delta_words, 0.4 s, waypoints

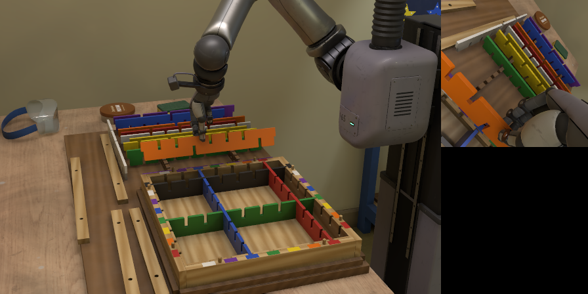R -42 497 1194, 8 96 -26, -27 27 92, 2, tips 13 33 104, 20 47 105, 5 47 105, -8 36 47. Base. Camera 636, 0 40 92, 100 0 0

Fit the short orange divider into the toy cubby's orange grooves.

R left 1 up 2 near 1 tipaway 15 tipleft 5 close 2t501511496i499495498m500495498r500500500 B500500500
